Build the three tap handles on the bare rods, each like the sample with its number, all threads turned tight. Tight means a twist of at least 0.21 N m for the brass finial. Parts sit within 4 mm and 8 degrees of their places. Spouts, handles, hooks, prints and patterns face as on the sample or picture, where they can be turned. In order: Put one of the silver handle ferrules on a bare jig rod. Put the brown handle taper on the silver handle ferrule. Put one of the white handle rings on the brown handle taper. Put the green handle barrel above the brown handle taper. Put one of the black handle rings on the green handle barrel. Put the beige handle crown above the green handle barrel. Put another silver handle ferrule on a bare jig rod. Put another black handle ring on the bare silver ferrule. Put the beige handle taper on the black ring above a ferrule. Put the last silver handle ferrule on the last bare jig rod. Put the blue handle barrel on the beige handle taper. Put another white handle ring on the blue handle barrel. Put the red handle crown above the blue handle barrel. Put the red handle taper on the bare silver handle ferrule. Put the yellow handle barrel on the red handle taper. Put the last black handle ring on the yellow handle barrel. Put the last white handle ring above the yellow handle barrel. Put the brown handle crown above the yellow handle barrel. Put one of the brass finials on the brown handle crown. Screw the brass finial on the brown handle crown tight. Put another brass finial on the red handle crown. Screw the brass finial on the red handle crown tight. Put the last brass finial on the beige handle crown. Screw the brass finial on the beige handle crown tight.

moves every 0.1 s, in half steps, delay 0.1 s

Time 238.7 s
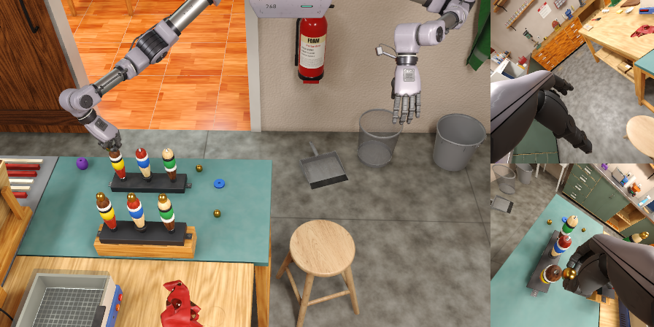C547 R362812561481598505594520474021t515529624i522565625m505564625r488543556l472540551e407744610 L605764545500600500507500600096t515512623i526395624m505394625r484394622l460398603e664724626

R503506516500518500500
R502506508500510500500
R502506506
R500506500498490500500
R498506500500478500500
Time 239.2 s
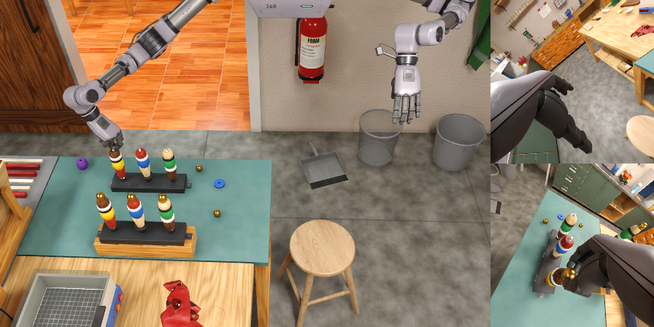C547 R362814565481598507591520465021t515529624i522565625m505564625r488543556l472540551e404748622 L605764545500600500507500600096t515512623i526395624m505394625r484394622l460398603e664724626

R500504500500470500500
R502504500500466500500
R500504502500462500500
R500504500500462500500
R500504502502468500500
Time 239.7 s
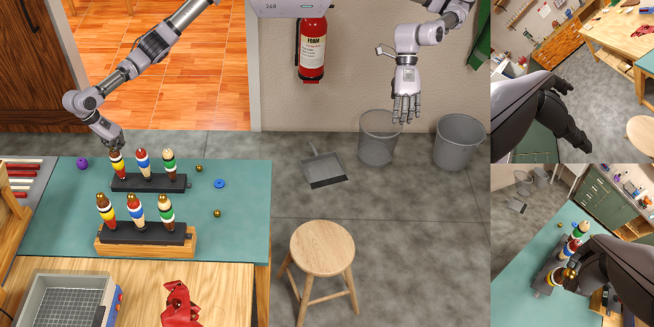C547 R362816565480598500598520494021t515529624i522565625m505565625r488543556l472540551e407746613 L605764545500600500507500600096t515512623i526395624m505394625r484394622l460398603e664724626

R500502500502474500500
R500502500500484502500
R500504500
hold
hold
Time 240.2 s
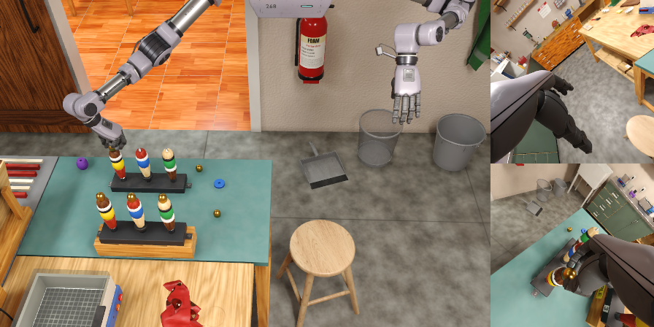C547 R362817565480598498597520510021t515529624i522566625m505565625r488543556l472540551e409744606 L605764545500600500507500600096t515512623i526395624m505394625r484394622l460398603e664724626

hold
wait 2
R498500500500522500500t503519495i499491497m500491497
R498500498500550500500t503520494i499490497
R498500498500578500500t503520494
R498500498500600500500i499489497
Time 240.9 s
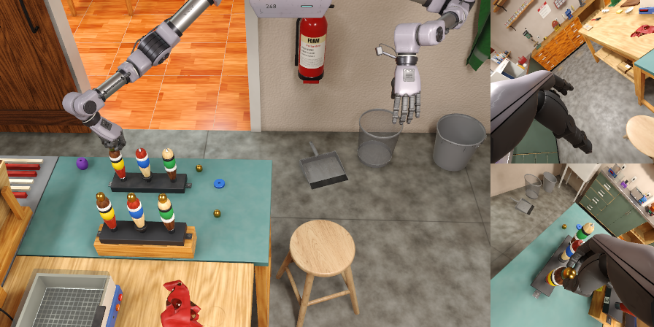C547 R362817565480598501598520493021t515530624i522566625m505565625r488543556l472540551e408746610 L605764545500600500507500600096t515512623i526395624m505394625r484394622l460398603e664724626

R498500496500610500500
R500500496498614500500
R500500496498612500500
R498500498498608500500
R498500496498608500500
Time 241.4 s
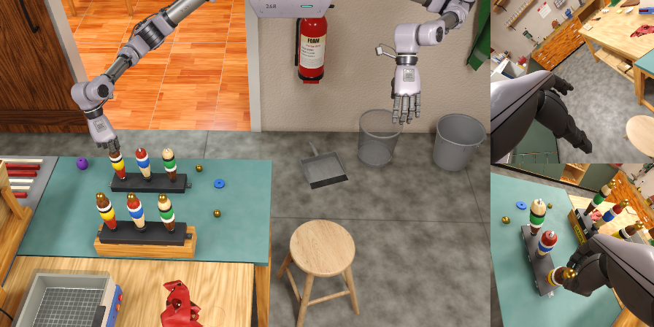C547 R362817565490598518548521415020t515530624i522565625m505565625r488543556l472540551e399748639 L605764545500600500507500600096t515512623i526395624m505394625r484394622l460398603e664724626

R498500496498600500500
R498500498498602500500
R498500498498602500500
R498500498500604500500
R498500498500608500500
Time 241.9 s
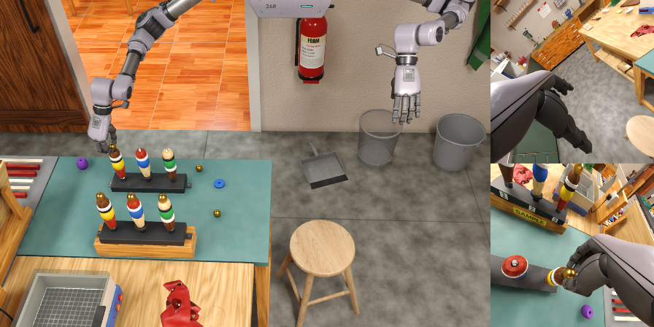C547 R362817564509598518456520412020t515529625i522565625m505564625r488543556l472540551e399749652 L605764545500600500507500600096t515512623i526395624m505394625r484394622l460398603e664724626

R498500498500612500500
R498500498500612502500
R498500498500612502500
R498500500500614500500
R498500500500614500500
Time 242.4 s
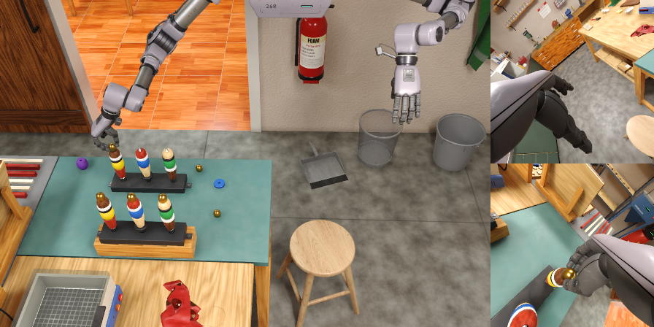C547 R362817564520598501402520493020t513529625i522564625m505564625r488543556l472540551e410762642 L605764545500600500507500600096t515512623i526395624m505394625r484394622l460398603e664724626

R498500500502614500500
R500498500502614500500t506522493i500492497
R500498500500614500500
R500500500500612500500
R502498498500612498500
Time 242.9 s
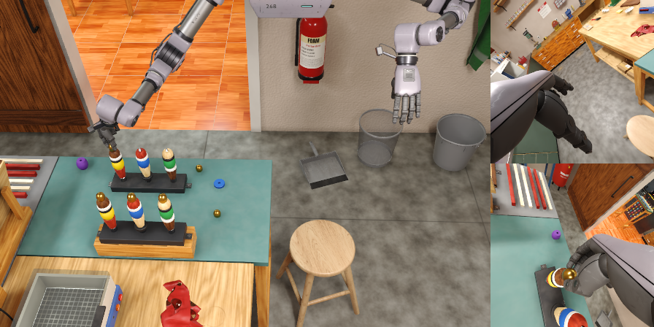C547 R362817565511598483445520581021t513529624i522564625m505564625r488543556l472540551e417763620 L606764545500600500507500600096t515512623i526395624m505394625r484394622l460398603e664724626

R502498498500600498500
R500498498502578500500
R500498498502550500500t507520493m500489496
R498498498500522500500
hold
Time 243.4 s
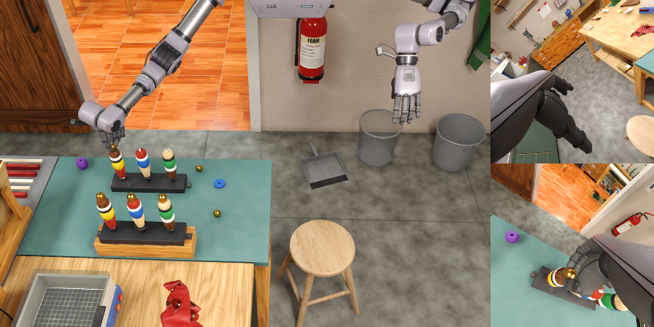C547 R362817565496598481520520596020t514530624i522565625m505566625r488543556l472540551e417752604 L605764545500600500507500600096t515512623i526395624m505394625r484394622l460398603e664724627

hold
R496500500500496500500t503515496i499492498m500492497
R496500500500492500500t501505499i500497499m500497499
R496500500498482500500t500499500i500501500m500501500
R494500500498468500500
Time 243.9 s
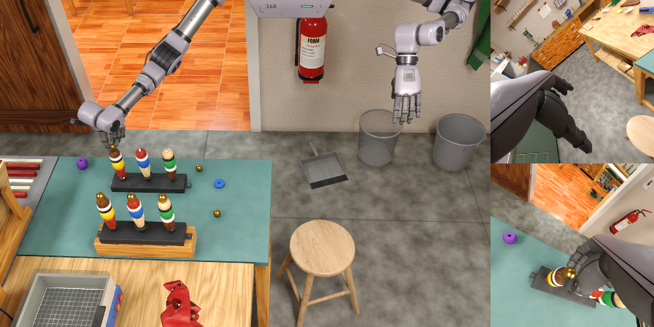C547 R362817565496598481520519596021t515530624i522566625m505565625r488543556l472540551e418752604 L606764545500600500507500600096t515512623i526395624m505394625r484394622l460398603e664724626

R494500500498448500500t500499500i500501500m500501500
R496500498498428500500i500501500m500501500
R498500498498410498500t500497500i500503500m500502500
R498500496498398498500t500496500i500503500m500504500
R498500496498394498500i500502500
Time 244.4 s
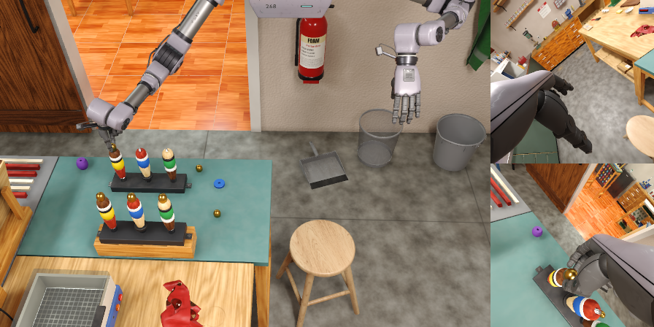C547 R361817564507598480466521592026t515527624i522568625m505569625r488543556l472540551e417760615 L605764545500600500507500600096t515512623i526395624m505394625r484394622l460398603e664724626

R498500496498392498500t500497500m500501500r500498504l500499503
R498500496498392496500r500499505l501498505
R500500494498394496500r500499505l501497506
R502500494498394496500i500501501r500499506l500499505
R502500496500394496500r500499505l500500504
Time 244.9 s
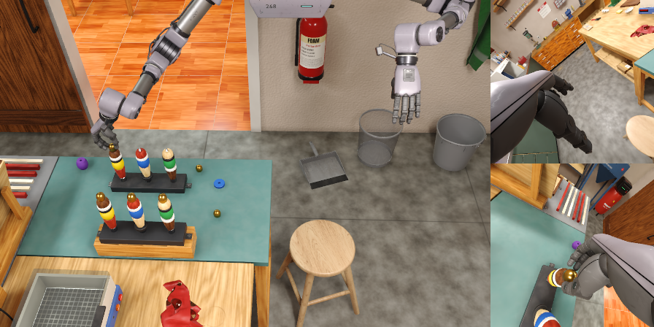C547 R361817564523597495405524521032t515523624i523570625m505571625r488542560l473538555e412763635 L605764545500600500507500600096t515512623i526395624m505394625r484394622l460398603e664724626

R502500496500394496500r500499504
R502500496500394494500
R504500496502392496500r500500501l500500501
R504498496502394496500r500500501
R504500498502392496500
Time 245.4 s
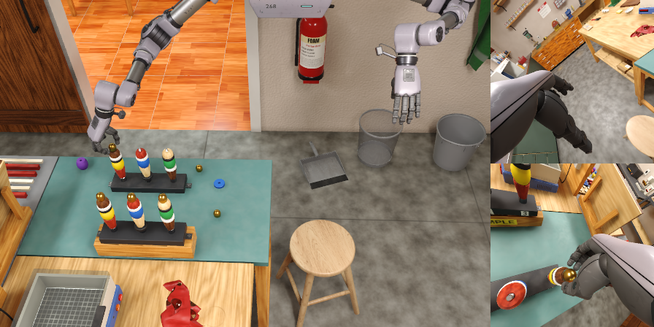C547 R362817564519596520432528432033t515523624i523571626m505571625r489540565l473538559e403755646 L605764545500600500507500600096t515512623i526395624m505394625r484394622l460398603e664724626

R502500500502394498500
R504500500502394500500
R506500502504396500500
R506500504504392500500
R504498504502390500500
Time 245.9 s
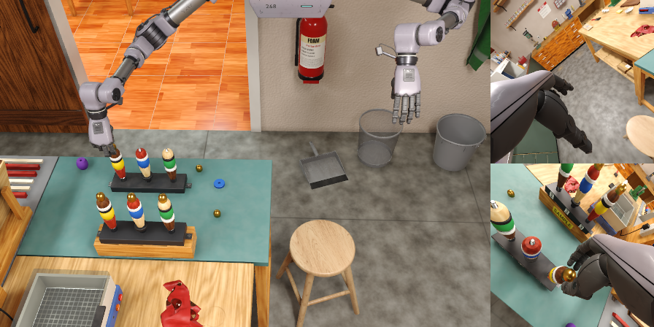C547 R363817564493595530521531407033t515523624i523571626m505571625r489540566l473538560e402751639 L605764545500600500507500600096t515512623i526395624m505394625r484394622l460398603e664724626

R502500506500390500500
R502500506500394500500
R502500508502392502500
R500500506502398502500
R500500506502416500500
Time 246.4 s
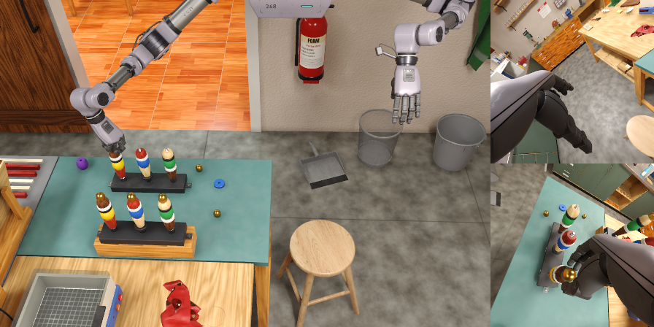C547 R363817565470595510590532469033t515523624i523571626m505571625r489540566l473538560e406752624 L605764545500600500507500600096t515512623i526395624m505394625r484394622l460398603e664724626

R498500504502440500500
R498500502500466502500
hold
R500500502502500500500
hold
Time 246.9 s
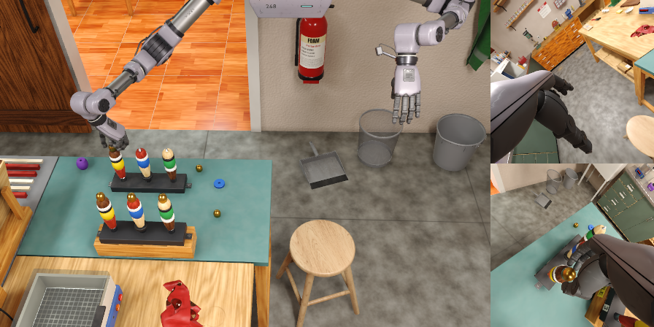C547 R363817565469595494594532515033t515523624i523571626m505571625r489540566l473538560e408752618 L605764545500600500507500600096t515512623i526395624m505394625r484394622l460398603e664724626

hold
R498500500500498500500t500502500i500497500m500498500
R498500500500496500500t500505500i499493500m500495500
Rm500495500
R500500500t500505500i499493500m500495500
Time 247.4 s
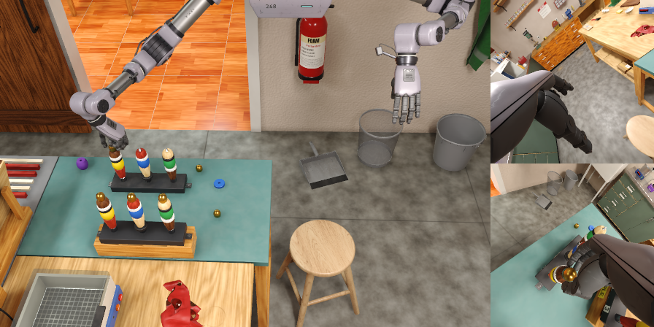C547 R362817565469595495594531516029t515525624i522568626m505569625r489540566l473538560e409752617 L605764545500600500507500600096t515512623i526395624m505394625r484394622l460398603e664724626

Rt500504500i500499499m500499500
Rt501507498i499494498m500497498r500500499l500500499
R498500500500504502500t502515496i499490497m500493497r500500497l500500497
R500500498500514500500t502521493i499486496m500489496
R500500498498532500500r500500497
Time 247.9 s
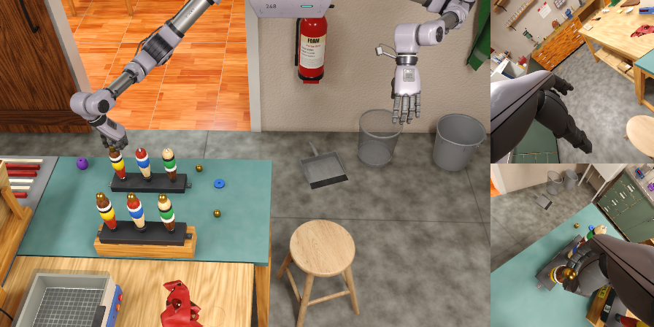C547 R363817565469595496594532514022t515529624i522565626m505566625r489540564l473538558e409752617 L605764545500600500507500600096t515512623i526395624m505394625r484394622l460398603e664724626

R500498496498552500500i499487496r500500497l500500498
R500500494500580500500m500489496l500500498
R498500492500600500500t503517495i499489497m500491497r500500497l500500498
R498498494500608502500t503515495i499490497m500492497r500500497l500500498
R496498494500614502500t502518495i499489497m500491497l500501498
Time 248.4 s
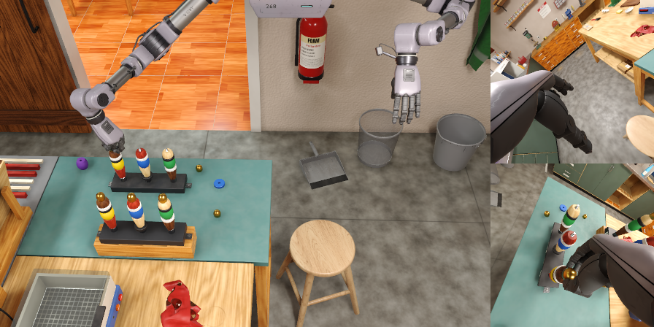C547 R363817565473595517581532451021t515529624i522565626m505565625r489540560l473538555e405752625 L605764545500600500507500600096t515512623i526395624m505394625r484394622l460398603e664724626

R494500494498614500500t503520494i499487497m500490496r500501497l500501498
R494500494498612500500t503521493i499487496l500501498
R494500496498610500500l500501498
R492500498500612502500r500501499
R492500498500610500500
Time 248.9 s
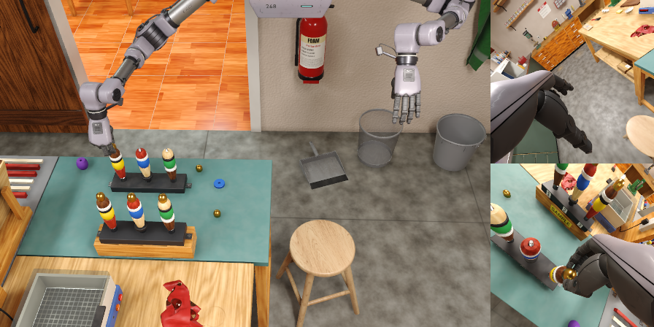C547 R363817564501595531498531405021t515528624i522564626m505565625r488541557l472539552e401752640 L605764545500600500507500600096t515512623i526395624m505394625r484394622l460398603e664724626

R494500500500614500500
R494498500500614500500
R494498502500614500500
R496500502500614500500
R496500502500612500500
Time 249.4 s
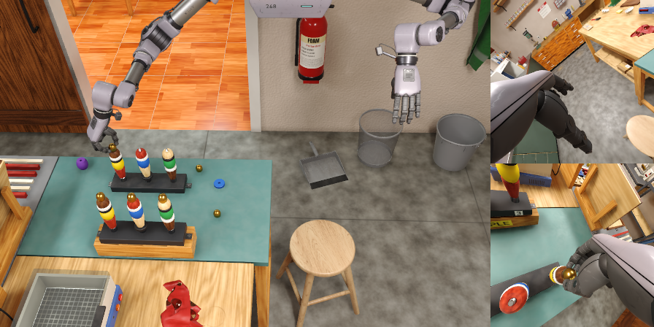C547 R362817564528595515416531455021t514528624i522564626m505565625r488542556l472539551e404756643 L605764545500600500507500600096t515512623i526395624m505394625r484394622l460398603e664724626

R498498504500612500500
R498498504500614500500
R500500504502614500500
R500498504502612498500
R502498502500614498500
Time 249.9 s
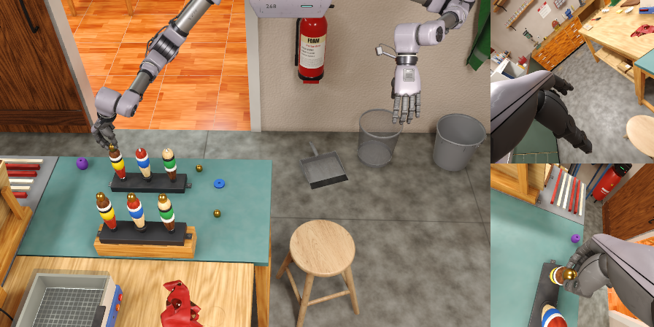C547 R361817565526595483419531550021t513528624i522564625m505565625r488542556l472539551e411761633 L605764545500600500507500600096t515512623i526395624m505394625r484394622l460398603e664724626

R504500502500612498500
R504500502500612498500
R506498500500610498500t506522493i499489497r500501500l500501500
R504498498500590498500
R504498498500564498500
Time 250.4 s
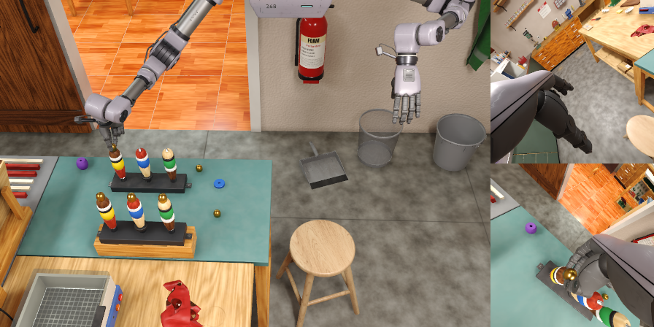C547 R362817565499595468500532595021t513529624i522564626m505566625r488543556l472540551e414759620 L605764545500600500507500600096t515512623i526395624m505394625r484394622l460398603e664724626

R502498498500536498500
hold
hold
R498500498498496500500t505516496i499491498m500491497
R498500498498492500500t502505499i500497499m500497499
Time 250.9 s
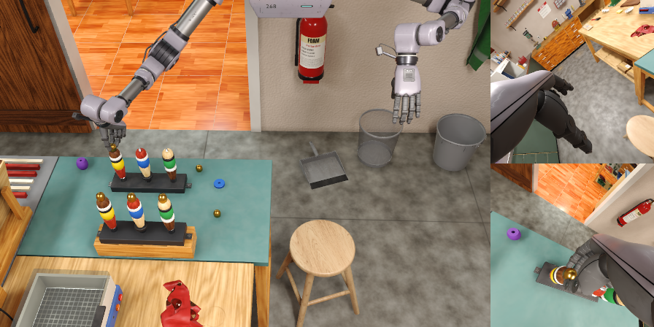C547 R362817565492595470522531593021t514529624i522565626m505566625r488543556l472540551e414757616 L605764545500600500507500600096t515512623i526395624m505394625r484394622l460398603e664724626

R498498498500482498500t500499500i500501500m500501500
R496500496500468498500
R496500496498448498500t500499500m500501500
R496500496498428498500t500499500i500501500m500501500
R494500496500410500500t500497500i500502500m500502500
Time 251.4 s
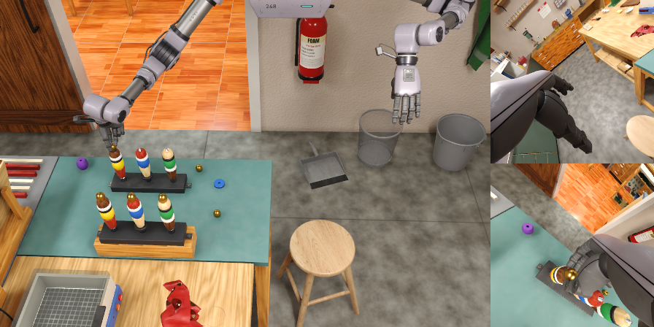C547 R361817565503595469492532595025t514527624i522567626m505568626r488543556l472540551e414758619 L605764545500600500507500600096t515512623i526395624m505394625r484394622l460398603e664724626

R496500496500398500500t500495500i501506500m500505500r500499503l500499502
R498502496500392500500t501496500i500504499r500499505l500499504
R498500494500394500500m500502499r500499505l500499504
R500500492500392500500m500499499r500499505l500499505
R500500494500392500500m500498500r500499505l500499504
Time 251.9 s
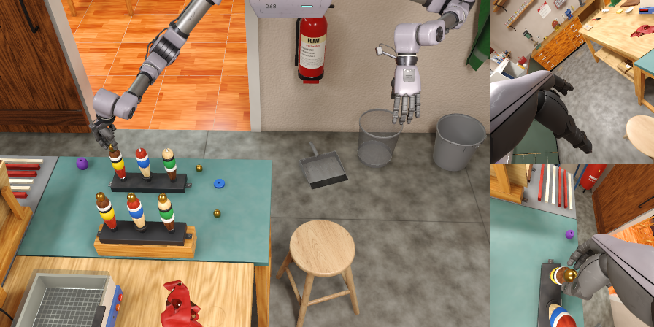C547 R361817564527595485418531547034t515523624i523571625m505573625r488542561l473539555e412761630 L605764545500600500507500600096t515512623i526395624m505394625r484394622l460398603e664724626

R502502494500392500500r500498504l500499504
R502500494500394500500l500499502
R504500494498394498500
R504500496498394498500
R504500498500392500500
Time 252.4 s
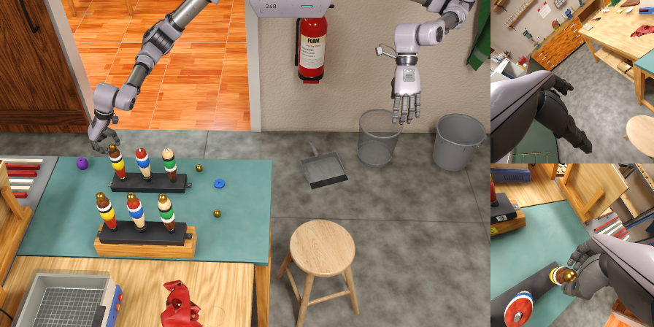C547 R362817564528595515416531456033t515523624i523571625m505571626r489540566l473538559e406758641 L605764545500600500507500600096t515512623i526395624m505394625r484394622l460398603e664724626

R506500498500392500500
R506500498500392498500
R506498500500392498500
R506498502500394500500
R506500504500394500500
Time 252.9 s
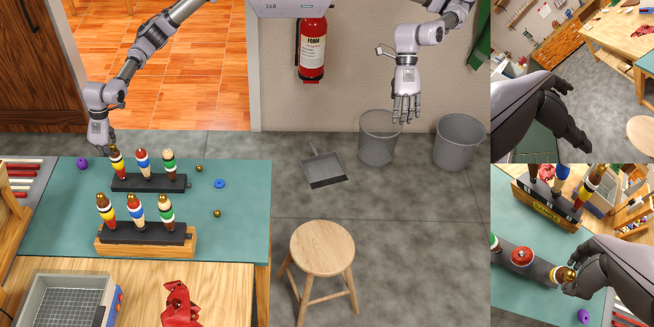C547 R363817564502595532493532406033t515523624i523571625m505571626r489540566l473538559e402752642 L605764545500600500507500600096t515512623i526395624m505394625r484394622l460398603e664724626

R504500504500392500500
R504500504500392500500
R504500504500392500500
R504500506500392500500
R500500506502390500500
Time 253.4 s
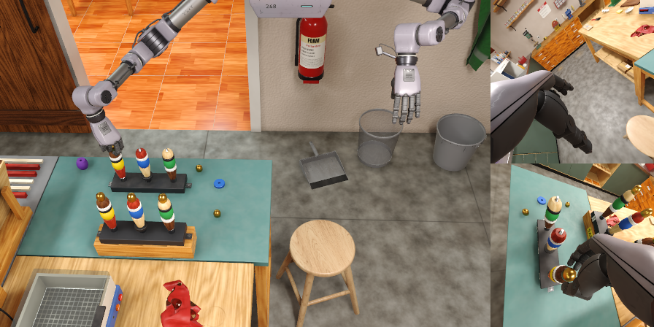C547 R363817564474595518576532443033t515523624i523571625m505571626r489540566l473538559e404752630 L605764545500600500507500600096t515512623i526395624m505394625r484394622l460398603e664724626

R498500506502394500500
R500500504502414500500
R500500506502440500500
R498500502502468500500
R498500500
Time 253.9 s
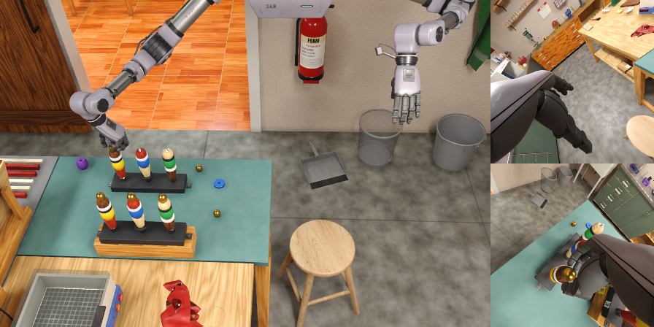C547 R362817565469595496594531512033t515523624i523571625m505571626r489540566l473538559e408752618 L605764545500600500507500600096t515512623i526395624m505394625r484394622l460398603e664724626

R500500500500498502500
R500500502500500502500
hold
Rt500501500i500499500m500498500
R500500500500498500500t500505500i500496500m500495500
R500500500500496500500m500495500
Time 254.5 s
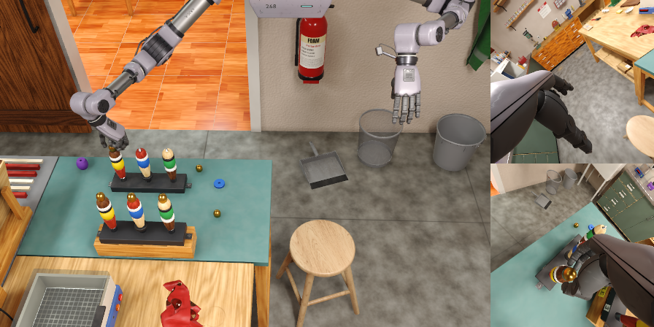C547 R362817565469595495594532514033t515523624i523571625m505571626r489540566l473538559e409752617 L605764545500600500507500600096t515512623i526395624m505394625r484394622l460398603e664724626

Rt500504500i500496500m500494500
Rt500504500i500496500m500500499
Rt500501500i500496500
Rt500504499i500499499m500496498
R500500500500506500500t501511497i500495499m500491498r500501498l500500498
R500500498500514500500t502514496i500493498m500491498r500500497
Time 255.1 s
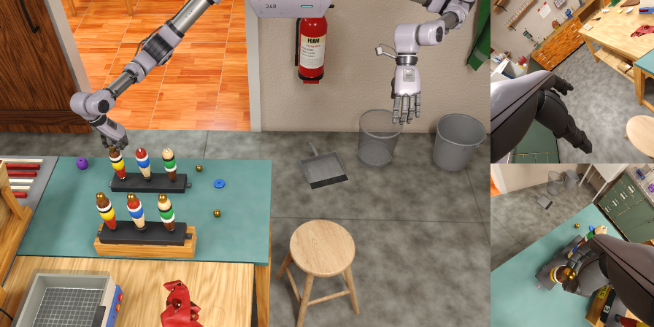C547 R362817565469595495594532516024t515528624i522567625m505567625r489540566l473538559e409752617 L605764545500600500507500600096t515512623i526395624m505394625r484394622l460398603e664724626

R500500498500532500500l500500497
R500500496500552500500t502514496m500491497r500500497
R500500496500580500500r500500497l500500498
R498500494498602502500t501514496l500500498
R498500494498608502500t501515496i499493498r500500497l500500498
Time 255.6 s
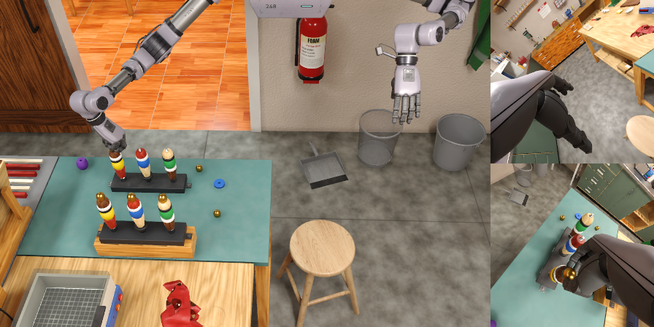C547 R363817565469595508592532477022t515529624i522566625m505566625r489540561l473538556e406752622 L605764545500600500507500600096t515512623i526395624m505394625r484394622l460398603e664724626

R496500494498612500500t501517495i499492498m500490496l500500498
R494500494498612500500t502519494i499491498m500489496r500501497l500501498
R494500494500614500500t502520493i499491497l500501498
R494500496500612500500l500501498
R494500496498610500500r500501499
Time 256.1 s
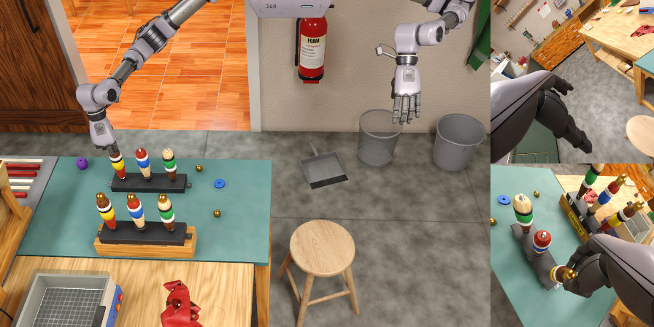C547 R363817564491595531526532409022t515529624i522565625m505565625r488541557l473538553e402752637 L605764545500600500507500600096t515512623i526395624m505394625r484394622l460398603e664724626

R494498498498612500500
R492498498500612500500i499492498m500489496r500501499l500501499
R492500500500612500500
R494500500500614500500
R494498502500612500500
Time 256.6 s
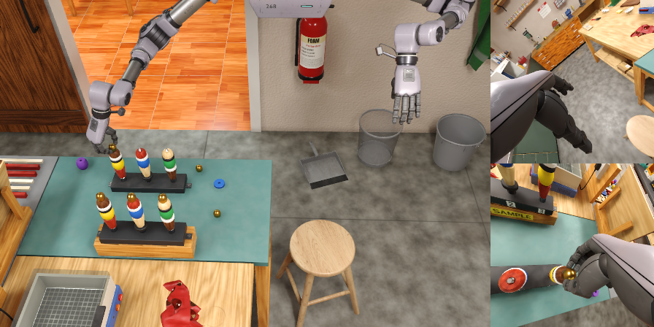C547 R362817564522595523435531431022t514528624i522564625m505565625r488542556l472539551e403755644 L605764545500600500507500600096t515512623i526395624m505394625r484394622l460398603e664724626

R496498504500614500500
R496500504500612500500
R496500504502612500500
R498498504502610498500t505522493i500494498r500501500l500501500
R500498504500612498500
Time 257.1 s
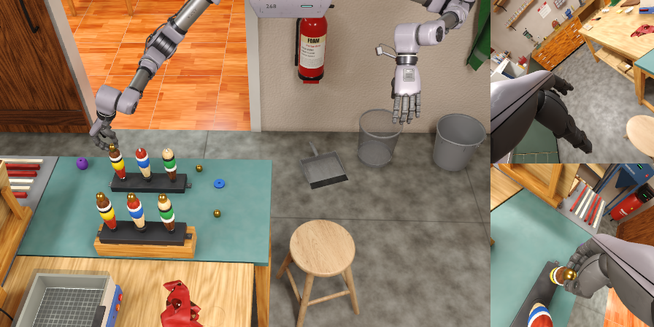C547 R361817564530595492408531523021t513528624i522564625m505565625r488542556l472540551e410761636 L605764545500600500507500600096t515512623i526395624m505394625r484394622l460398603e664724626

R502500504500614500500
R504498504502612500500
R504498502500612498500
R504500500500608498500
R504500500500588498500t506521494m500488495
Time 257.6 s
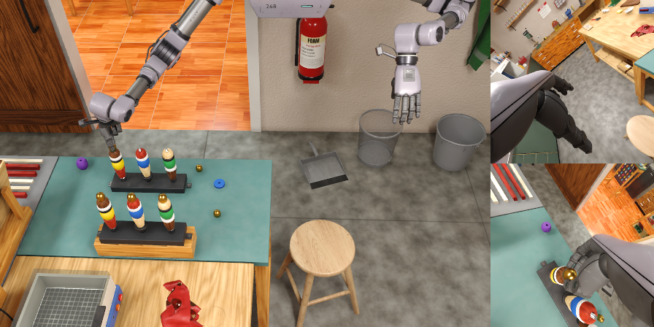C547 R362817565508595469474532591021t513529624i522564625m505565626r488543556l472541551e414760622 L605764545500600500507500600096t515512623i526395624m505394625r484394622l460398603e664724626

R502498498500564498500
R500500500500536498500
hold
hold
R498500498500498500500t504515496i499494499m500490496
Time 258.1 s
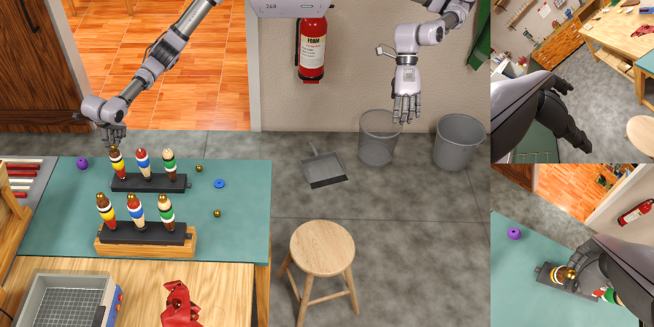C547 R362817565492595470521531592021t514529624i522565625m505566626r488543556l472541551e414757617 L605764545500600500507500600096t515512623i526395624m505394625r484394622l460398603e664724627

R498500498500492500500t501505499i500498500m500496499
R496500500500482498500t500499500i500501500m500501500
R496500500500468498500
R496500498500448500500t500499500m500501500
R496500498500428500500i500501500m500501500
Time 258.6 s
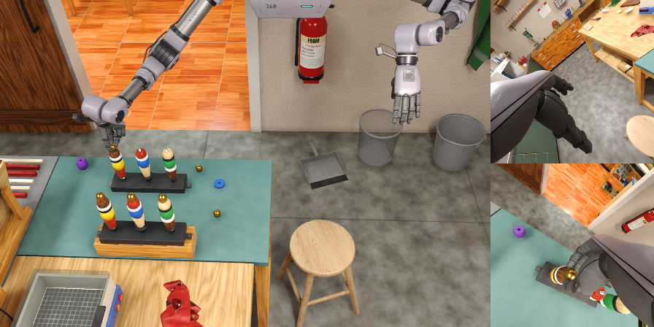C547 R361817565496595469509531595024t514528624i522566625m505568626r488543556l472541551e414758618 L605764545500600500507500600096t515512623i526395624m505394625r484394622l460398603e664724626

R496502496500408498500t500497500i500503500m500502500
R496500496500398498500t500496500i500504500m500504500
R498500496500394500500i500502500m500503500
R498500494500392500500t500497500r500499503l500499503
R498500492500394500500i500501500m500500499r500498506l500499504
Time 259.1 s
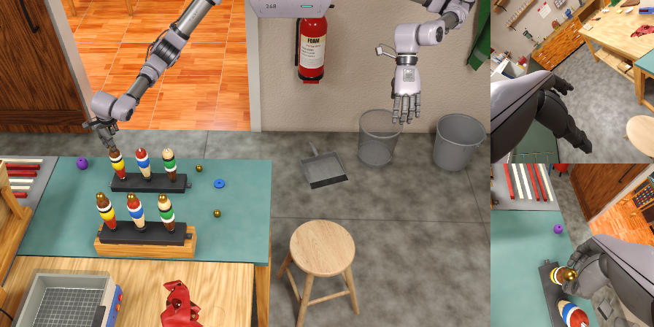C547 R361817564521595477435531570032t514524624i523570625m505572626r488543556l472541551e413761627 L605764545500600500507500600096t515512623i526395624m505394625r484394622l460398603e664724626

R500500494498394500500t501499500m500499499r500497507l500499504
R502500496500392500500r500498506l500499504
R502500494500392500500r500499504l500499504
R504500492500394498500r500500503l500499504
R504500496500392498500l500499503
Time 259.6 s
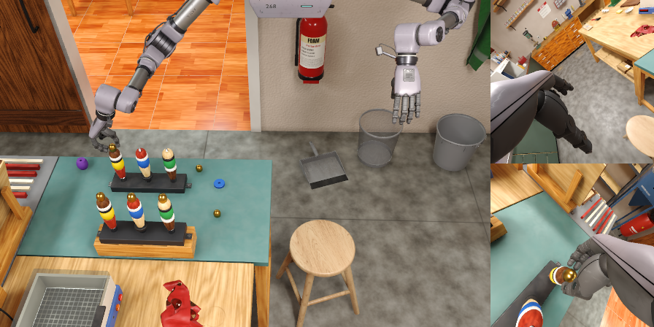C547 R362817564530595506406531483033t515523624i523571625m505571625r489540564l473539557e408759639 L605764545500600500507500600096t515512623i526395624m505394625r484394622l460398603e664724626

R504500498498396500500
R506500498498394500500
R506500498500392498500
R506498500500394498500
R506500502500392500500
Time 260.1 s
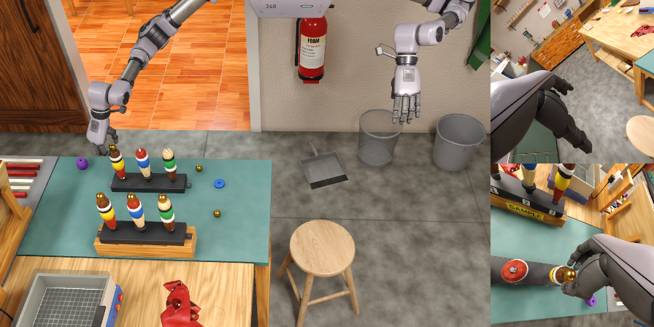C547 R362817564511595530465532412033t515523624i523571625m505571625r489540566l473538560e402753643 L605764545500600500507500600096t515512623i526395624m505394625r484394622l460398603e664724626

R504500504500394500500
R506500502500392500500
R504500504500392500500
R504500506500394500500
R502500506502392500500
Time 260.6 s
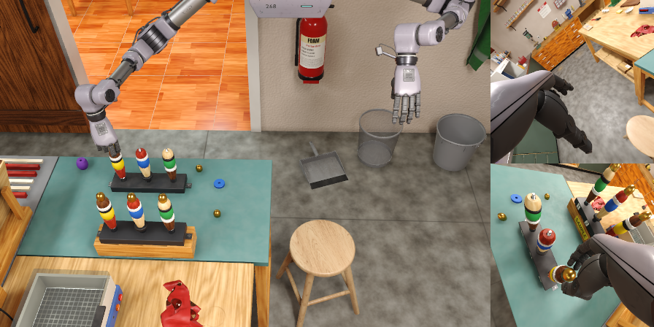C547 R363817564481595525555532423033t515523624i523571625m505571625r489540566l473538560e403752633 L605764545500600500507500600096t515512623i526395624m505394625r484394622l460398603e664724626

R500500506502394500500
R500500506502396500500
R498500506502414500500
R500500504502438500500
R500500502500468502500
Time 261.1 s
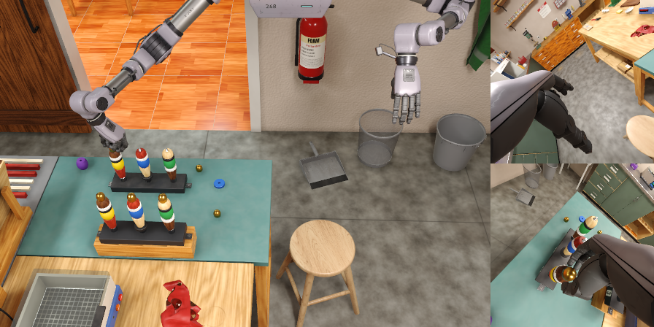C547 R362817565469595500595531500033t515523624i523571625m505571625r489540566l473538560e408752619 L605764545500600500507500600096t515512623i526395624m505394625r484394622l460398603e664724626

R500500502
hold
R498500500502500500500
hold
hold
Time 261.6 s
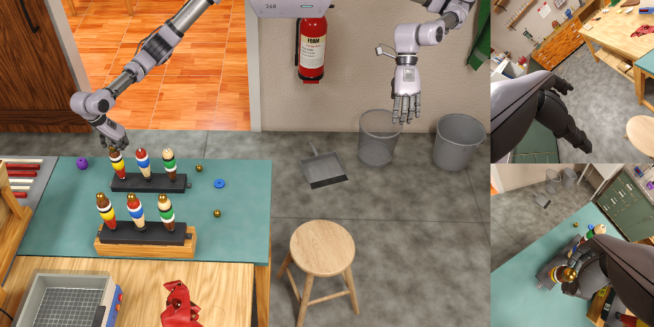C547 R362817565469595495594532514033t515523624i523571625m505571625r489540566l473538560e409752617 L605764545500600500507500600096t515512623i526395624m505394625r484394622l460398603e664724626

R500500500500498500500t500501500m500499500
R500500500500496500500t500505500i500497500m500495500
hold
Ri500497500m500495500
Rt500504500i500497500m500501500
